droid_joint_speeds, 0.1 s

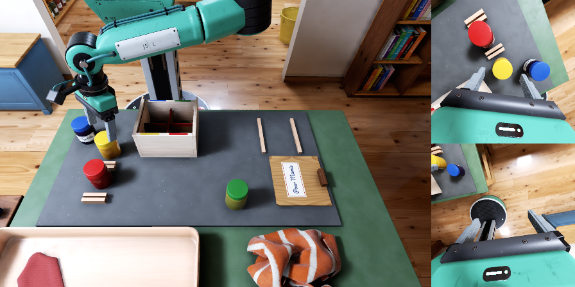R joints 122 65 -86 122 -60 110 -117, 405 -306 360, 0 0 -100, 0 -100 0, 110. L joints 95 21 -99 96 87 -72 36, 608 2 114, 16 -13 -98, -63 -78 0, 80. Torso joints 538. Camera 1045 309 624, -61 0 -79, -2 100 1

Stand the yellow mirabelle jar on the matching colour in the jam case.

[0.00, -0.01, 0.00, -0.01, 0.00, 0.00, 0.00, 0.00, -0.07, 0.00, -0.03, -0.02, -0.06, 0.05, 0.00, 0.27, -0.002]
